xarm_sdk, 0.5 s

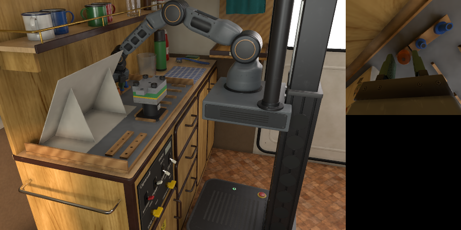R 687 -9 861, 30 -15 -94, -45 -89 0, 41. Base. Camera -80 1121 1341, 34 -83 -44, -93 -37 -2
arm.set_servo_cartesian([687.1, -9.4, 861.1, -179.9, -19.7, -26.8])
arm.set_gripper_position(366)
base.move(0.0, 0.0, 0.0)

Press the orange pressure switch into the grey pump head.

arm.set_servo_cartesian([687.1, -9.0, 850.5, -179.9, -19.7, -26.7])
arm.set_gripper_position(213)
